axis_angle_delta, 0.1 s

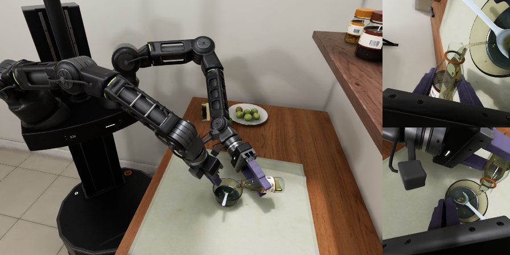R 578 284 814, 3 46 -89, 95 26 17, 5. L 696 378 834, 95 -6 -32, -31 14 -94, 47. Camera 1014 -78 1427, -70 43 -58, 52 85 0

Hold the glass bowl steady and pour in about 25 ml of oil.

right position: 0.0 0.0 0.0; rotation: -0.91 -0.41 0.01 0.1
left position: 0.0 0.0 0.0; gripper: 4.2
